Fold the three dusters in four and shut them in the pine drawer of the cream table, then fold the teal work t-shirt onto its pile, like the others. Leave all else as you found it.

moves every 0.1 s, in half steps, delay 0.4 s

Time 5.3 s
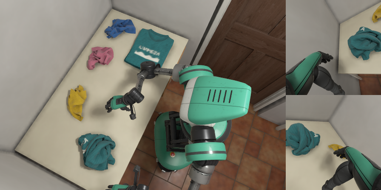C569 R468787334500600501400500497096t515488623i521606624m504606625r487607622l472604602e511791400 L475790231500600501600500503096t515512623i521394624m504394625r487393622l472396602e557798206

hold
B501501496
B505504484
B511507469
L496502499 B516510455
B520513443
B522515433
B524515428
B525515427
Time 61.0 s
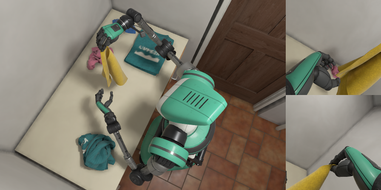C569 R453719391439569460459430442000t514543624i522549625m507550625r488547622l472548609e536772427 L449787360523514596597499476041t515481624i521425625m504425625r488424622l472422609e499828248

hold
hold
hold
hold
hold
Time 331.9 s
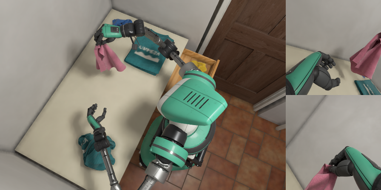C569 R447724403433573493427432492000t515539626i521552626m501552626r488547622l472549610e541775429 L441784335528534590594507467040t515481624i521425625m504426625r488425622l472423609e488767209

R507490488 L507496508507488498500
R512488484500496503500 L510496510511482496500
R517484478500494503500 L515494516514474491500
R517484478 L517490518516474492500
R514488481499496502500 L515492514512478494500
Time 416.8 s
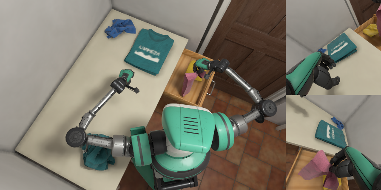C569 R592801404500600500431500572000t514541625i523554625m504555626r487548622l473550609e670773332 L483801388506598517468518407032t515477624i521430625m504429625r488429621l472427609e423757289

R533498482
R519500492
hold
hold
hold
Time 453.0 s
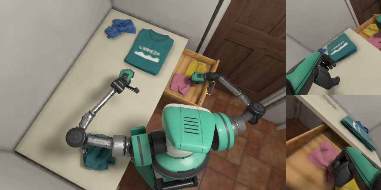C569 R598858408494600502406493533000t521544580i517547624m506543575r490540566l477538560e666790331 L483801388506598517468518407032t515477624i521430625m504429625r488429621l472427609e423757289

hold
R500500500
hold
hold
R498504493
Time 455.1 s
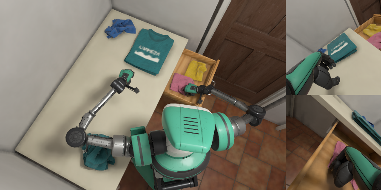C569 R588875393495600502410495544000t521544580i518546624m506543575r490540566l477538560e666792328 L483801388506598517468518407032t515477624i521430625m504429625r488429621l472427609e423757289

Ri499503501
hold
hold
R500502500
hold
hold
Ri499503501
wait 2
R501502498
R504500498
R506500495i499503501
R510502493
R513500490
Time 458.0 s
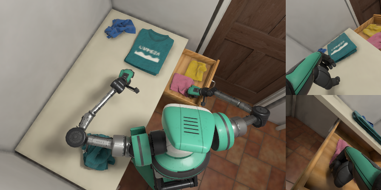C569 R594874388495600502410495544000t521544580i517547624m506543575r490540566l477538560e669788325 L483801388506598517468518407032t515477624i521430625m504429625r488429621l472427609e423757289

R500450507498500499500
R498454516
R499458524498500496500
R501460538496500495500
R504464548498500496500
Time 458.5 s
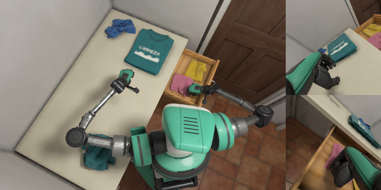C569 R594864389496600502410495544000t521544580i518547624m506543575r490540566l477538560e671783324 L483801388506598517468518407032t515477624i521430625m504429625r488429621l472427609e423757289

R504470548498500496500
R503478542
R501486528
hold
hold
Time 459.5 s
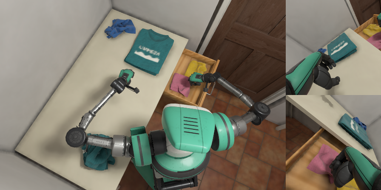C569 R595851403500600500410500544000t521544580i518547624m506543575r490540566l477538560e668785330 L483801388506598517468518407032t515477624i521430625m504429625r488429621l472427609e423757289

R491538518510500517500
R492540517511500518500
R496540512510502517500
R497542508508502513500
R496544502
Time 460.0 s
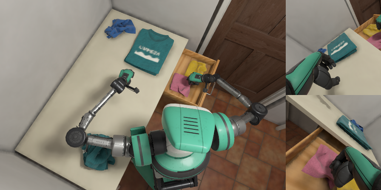C569 R592857407490599505411489543000t521544580i518547624m506543575r490540566l477538560e667789331 L483801388506598517468518407032t515477624i521430625m504429625r488429621l472427609e423757289

R496542502
R497534500e489516504
R498524499e492510504
R500512500e496504502
Re499502502
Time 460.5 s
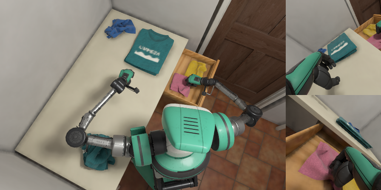C569 R591868410479597511413476543000t521544580i518547624m506543575r490540566l477538560e664797329 L483801388506598517468518407032t515477624i521430625m504429625r488429621l472427609e423757289

R500500500
hold
hold
hold
hold
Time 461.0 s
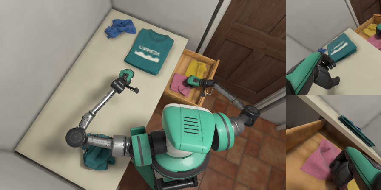C569 R590873410479597511413476543000t521544580i518547624m506543575r490540566l477538560e662800330 L483801388506598517468518407032t515477624i521430625m504429625r488429621l472427609e423757289

R500500500
R500502500
hold
R500502500
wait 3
R497500500
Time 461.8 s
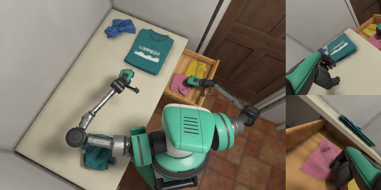C569 R590873410479597511413476543000t521544580i518547624m506543575r490540566l477538560e662800330 L483801388506598517468518407032t515477624i521430625m504429625r488429621l472427609e423757289

R490502503
R482502504
R475502506
R471502508
R468502509500498503500
R468500509
R468500509
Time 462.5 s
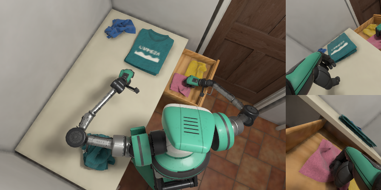C569 R588873410479597511413476543000t521544580i518547624m506543575r490540566l477538560e661801331 L483801388506598517468518407032t515477624i521430625m504429625r488429621l472427609e423757289

R471502508
R478502506i499502501
R488502503
R494500501i499503501
hold
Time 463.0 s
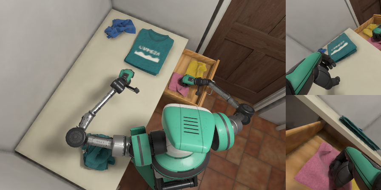C569 R580874413478597511413475542000t521544580i518547624m506543575r490540566l477538560e656804334 L483801388506598517468518407032t515477624i521430625m504429625r488429621l472427609e423757289

Ri499503501
hold
R497502500
R493502502
R489502504
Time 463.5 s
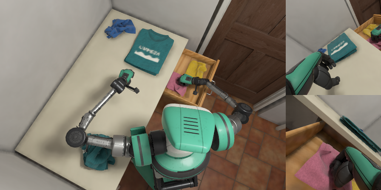C569 R577874414478597511413475542000t521544580i517548625m506543575r490540566l477538560e655805336 L483801388506598517468518407032t515477624i521430625m504429625r488429621l472427609e423757289

R482504507i500501500
R480504507
R477504508
R477504508
R477504508
R480504507
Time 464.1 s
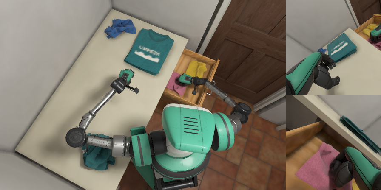C569 R575874414478597511413475542000t521544580i517548625m506543575r490540566l477538560e653806337 L483801388506598517468518407032t515477624i521430625m504429625r488429621l472427609e423757289

R478504506
R477506508i499504502
R477506508
R481506506498500499500
R485506504
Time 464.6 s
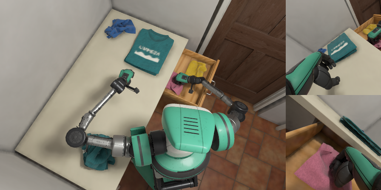C569 R569874417478597511413475542000t521544580i518546623m506543575r490540566l477538560e649808340 L483801388506598517468518407032t515477624i521430625m504429625r488429621l472427609e423757289

R490506503i499505501
hold
Ri499504501
hold
R498504499i499502501
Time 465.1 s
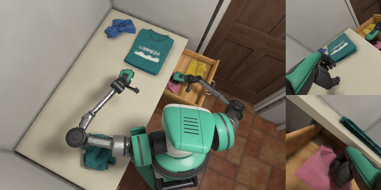C569 R564874418478597510413476542000t521544580i517546624m506543575r490540566l477538560e646809342 L483801388506598517468518407032t515477624i521430625m504429625r488429621l472427609e423757289

Ri500501500
Ri500499500
R501492498i500499500
R505478496i500498499
R509458494500500497500i500499499
R516436492499500494500i499502501
R525426486498500493500i499504502
R533426482494500491500
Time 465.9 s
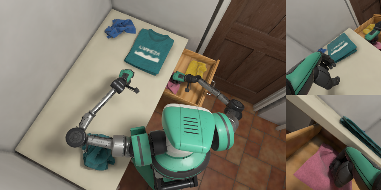C569 R564874419478597510413476542000t521544580i518545623m506543575r490540566l477538560e646809343 L483801388506598517468518407032t515477624i521430625m504429625r488429621l472427609e423757289

R536426482494502491500
R535426484494506491500
R532426484495512494500
R530424487495518496500
R528424489497522498500
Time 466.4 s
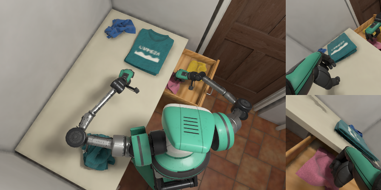C569 R569858416483598509412481543000t521544580i517547624m506543575r490540566l477538560e654800341 L483801388506598517468518407032t515477624i521430625m504429625r488429621l472427609e423757289

R527422490497522498500
R526422489497522498500
R524420491497524498500
R523420492497524498500
R521420496497524498500
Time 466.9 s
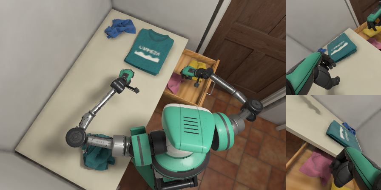C569 R578838412490599508417487555000t521544580i517547624m506543575r490540566l477538560e663789337 L483801388506598517468518407032t515477624i521430625m504429625r488429621l472427609e423757289

R518428496497520498500
R514442498497516498500
R508464499498510499500e502484501
R503484500
hold
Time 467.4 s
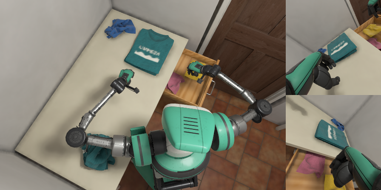C569 R585817410493599507431490572000t521544580i517547624m506543575r490540566l477538560e668780333 L483801388506598517468518407032t515477624i521430625m504429625r488429621l472427609e423757289

hold
hold
Rt500500502i500504501
Rt499498518i499518504m500501511r500499505l501500501
Rt497481538i500535504m499512532r500501524l501498514
Rt495458539i502543501m498541546r498527549l499511538
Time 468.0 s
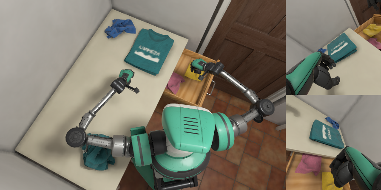C569 R587809409495600507438491578000t521544580i517547624m506543575r490540566l477538560e669776333 L483801388506598517468518407032t515477624i521430625m504429625r488429621l472427609e423757289

Rt496449522i504537497m499554536r497554548l494543545
Rt498465505i504523495m499542515r497562525l494564524
Rt499483499m500525502r500535505l496551501
Rt500493498m500512499r501515498l500522495
Rt500497499r501507499l501506498
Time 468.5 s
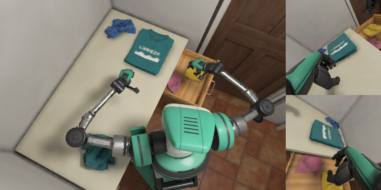C569 R587809409495600507437491578050t517515623i518590628m504569619r488553609l477542591e669776333 L483801388506598517468518407032t515477624i521430625m504429625r488429621l472427609e423757289

Rr500505499l500502499
Rl499503499 B500499502
B501498508
B502496517
B504493527
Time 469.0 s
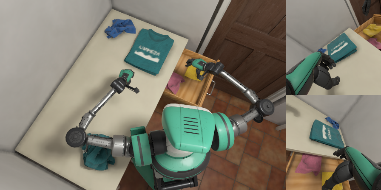C569 R587809409495600507437491577096t515488623i521601626m504606625r488606622l473602603e669776333 L483801388506598517468518407032t515477624i521430625m504429625r488429621l472427609e423757289

B505490536
B506489544
B507487551
B508485559
B509483566
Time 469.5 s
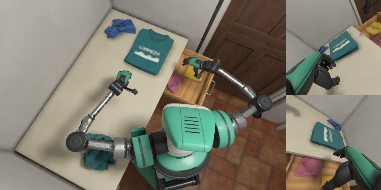C569 R582809412494600507434491574096t515488623i521601626m504606625r487607621l472604602e667776340 L479801386505598517473518405032t515477624i521430625m504429625r488429621l472427609e424757284

B510482571
B511481575
B512480579
B512479582
B512479583
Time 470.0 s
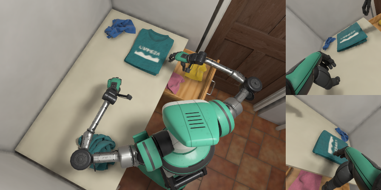C569 R558809421493600505419491558096t515488623i521601626m504606625r487607621l472605602e659776367 L463801373501598518495518402032t515477624i521430625m504429625r488429621l472427609e431757264

B512479583
B512479583
B512479582
B512480578
B511481574
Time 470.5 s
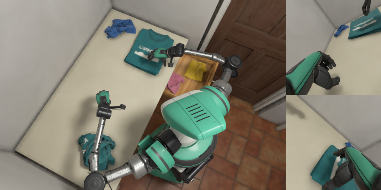C569 R524809425492600503405491531096t515488623i521601626m504606625r487607621l472605602e637776402 L447801352496598517524518404032t515477624i521430625m504429625r488429621l472427609e449757238

B510482569
B509484564
B508486557
B507487550
B506489542
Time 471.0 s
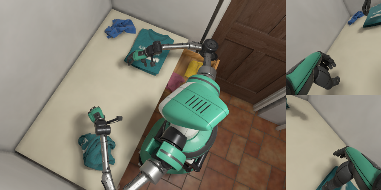C569 R491809420492600500400492503096t515488623i521602626m504606625r487607621l472605602e605776430 L439801327491598515550518415032t515477624i521430625m504429625r488429621l472427609e473757218

B504491533
B503494524
B502496515
hold
hold
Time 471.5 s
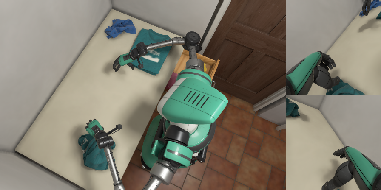C569 R471809411492600499402492484096t515488623i521602626m504606625r487607621l472605602e579776443 L437801310488598513565518426032t515477624i521430625m504429625r488429621l472427609e493757209

hold
hold
hold
hold
hold
hold
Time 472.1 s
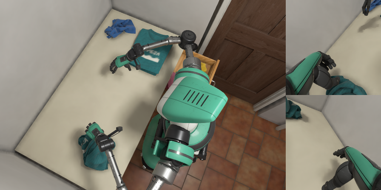C569 R467809409492600498402491481096t515488623i521602625m504606625r487607621l472605602e573776446 L437801307488598513568518429032t515477624i521430625m504429625r488429621l472427609e498757208

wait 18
R503500520500508500500t500511501i500497500m500494500r500494500l501496502
R508500543500518500500t500517501i500491500m500488500r500489500l501492504
R511500568501528498500t500516501i500492499m500487500r500488500l501492504
R514500585500534497500t499514500i500494498m500487500r500488500
R513502592500538497500t499513500i500493499m500487500r500488500l500494503
R513502592500538500500t500511500i500488500m500488500r500488500l500490503
R513502590501540498500t500504500i500487500m500488500r500488500l500486502
